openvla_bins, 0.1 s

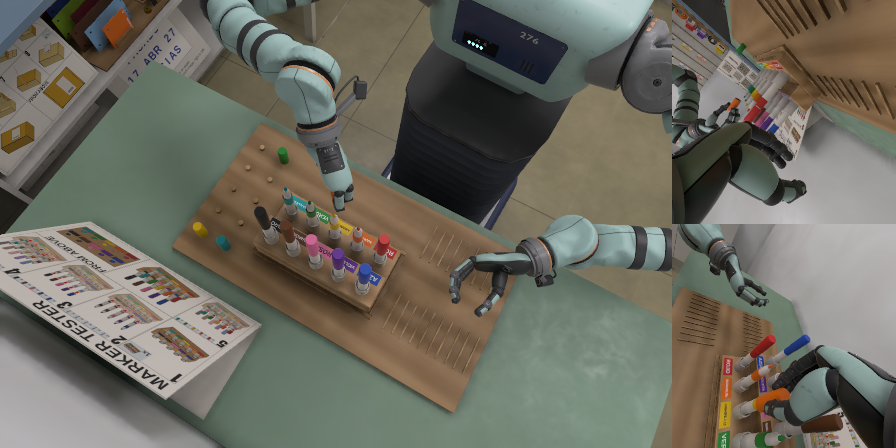R 5 -52 786, 2 33 94, 29 90 -32, 13, tips 13 24 105, 17 49 105, 3 50 106. L 214 127 774, -54 79 -29, 84 48 -26, 26, tips 13 -20 105, 18 -59 105, 4 -59 106. Base. Camera 922, -2 -34 -94

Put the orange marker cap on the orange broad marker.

136 137 122 128 128 128 0 128 128 128 128 128 128 128 128 128 128 128 128 128 128 128 84 128 128 128 128 128 128 128 128 128 128 128 128
